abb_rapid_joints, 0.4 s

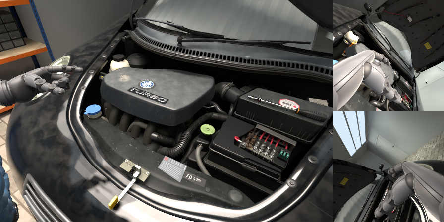R joints 47 5 -47 134 -11 -65 126, 518 70 501, 36 93 12, 93 -36 -3, 96, tips 17 -13 122, 29 106 124, 6 107 125, -18 107 121. L joints -3 10 112 139 98 -82 64, 220 537 461, 95 -31 -3, -31 -95 4, 60, tips 17 7 124, 28 -94 126, 6 -44 75, -13 -40 67. Torso joints 178. Camera 362 63 715, 21 75 -63, 97 -23 4
T_ROB_R: MoveAbsJ [47.4,5.2,-47.2,134.1,-11.2,-65.0,126.2], vmax, fine, tool0;
T_ROB_R: g_MoveTo 96.0;
T_ROB_R: Set_thumb [16.8,-12.7,121.9];
T_ROB_R: Set_index [29.1,105.9,123.5];
T_ROB_R: Set_middle [5.6,107.0,124.6];
T_ROB_R: Set_ring [-18.0,106.8,121.1];
T_ROB_L: MoveAbsJ [-3.3,10.0,112.4,138.7,97.9,-82.2,64.4], vmax, fine, tool0;
T_ROB_L: g_MoveTo 59.8;
T_ROB_L: Set_thumb [16.9,7.3,123.6];
T_ROB_L: Set_index [27.9,-94.2,125.6];
T_ROB_L: Set_middle [5.6,-43.9,75.1];
T_ROB_L: Set_ring [-13.1,-40.3,66.9];
Set_torso [178.3];

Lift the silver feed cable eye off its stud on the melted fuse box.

T_ROB_R: MoveAbsJ [47.5,5.1,-47.2,134.1,-11.2,-65.1,126.2], vmax, fine, tool0;
T_ROB_L: MoveAbsJ [-4.5,16.6,100.5,141.1,87.1,-80.8,69.5], vmax, fine, tool0;
T_ROB_L: g_MoveTo 33.2;
T_ROB_L: Set_thumb [17.0,-11.9,123.8];
T_ROB_L: Set_index [26.3,-75.5,124.9];
T_ROB_L: Set_middle [5.6,-43.9,74.9];
T_ROB_L: Set_ring [-12.9,-40.3,66.7];
